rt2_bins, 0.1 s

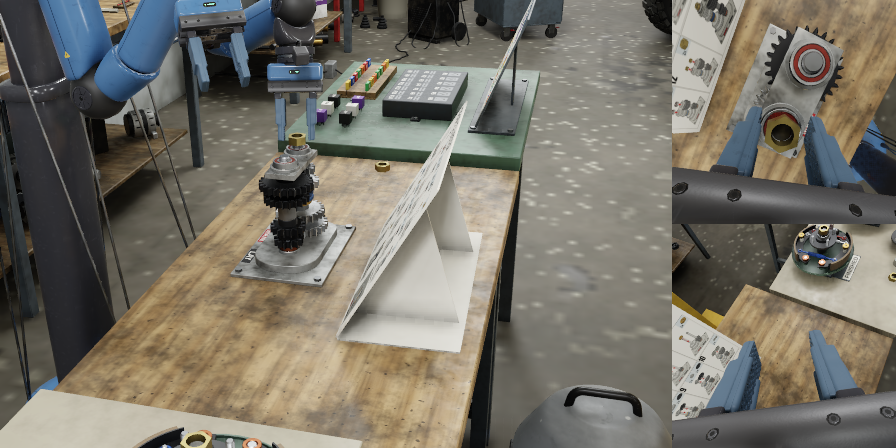R 459 -390 402, 43 -59 -68, -82 -58 0, 48. L 469 -114 224, 8 -30 -95, -97 -25 0, 42. Base. Camera 948 -1503 734, -26 87 -43, 96 27 -2

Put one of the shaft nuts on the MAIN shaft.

0 128 128 128 128 128 128 126 128 129 127 144 133 128 141 128 128 128
